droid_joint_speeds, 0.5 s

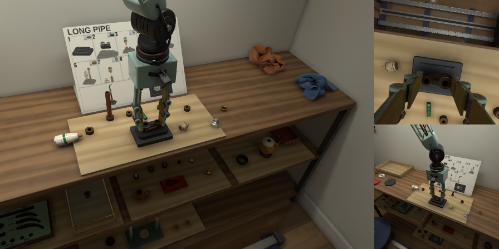R joints -27 48 104 1 28 -63, 714 358 77, 0 1 -100, -100 0 0, 62. Torso joints 158. Camera 453 -324 732, 37 64 -67, 90 -43 9

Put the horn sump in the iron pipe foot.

[0.00, 0.00, 0.00, 0.00, 0.00, 0.00, 0.56, 0.000]
